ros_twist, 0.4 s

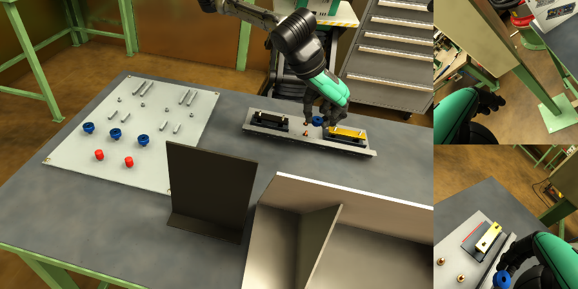R 543 -60 79, 0 0 -100, 4 100 0, 18, tips 15 30 124, 24 63 125, 6 63 126, -10 43 56, -22 41 51. L 352 481 229, 0 0 -100, -100 0 0, 96, tips 15 12 123, 21 -106 124, 4 -106 125, -13 -107 122, -28 -104 102. Base. Camera 1056 -263 457, -72 -3 -69, -10 99 6

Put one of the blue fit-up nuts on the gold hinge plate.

right_twist: {linear: {x: -0.046, y: 0.198, z: -0.008}, angular: {x: 0.01, y: -0.01, z: 0.67}}
right_gripper: {position: 0.003}
right_thumb: {thumb_x: 0.000, thumb_y: 0.000, thumb_z: 0.000}
right_index: {index_x: 0.000, index_y: 0.000, index_z: 0.000}
right_middle: {middle_x: 0.000, middle_y: 0.000, middle_z: 0.000}
right_ring: {ring_x: 0.000, ring_y: 0.000, ring_z: 0.000}
right_little: {little_x: 0.000, little_y: 0.000, little_z: 0.000}
left_twist: {linear: {x: 0.000, y: 0.000, z: 0.000}, angular: {x: 0.00, y: 0.00, z: 0.00}}
left_gripper: {position: 0.096}
left_thumb: {thumb_x: 0.000, thumb_y: 0.000, thumb_z: 0.000}
left_index: {index_x: 0.000, index_y: 0.000, index_z: 0.000}
left_middle: {middle_x: 0.000, middle_y: 0.000, middle_z: 0.000}
left_ring: {ring_x: 0.000, ring_y: 0.000, ring_z: 0.000}
left_little: {little_x: 0.000, little_y: 0.000, little_z: 0.000}
cmd_vel: {linear: {x: 0.000, y: 0.000}, angular: {z: 0.000}}
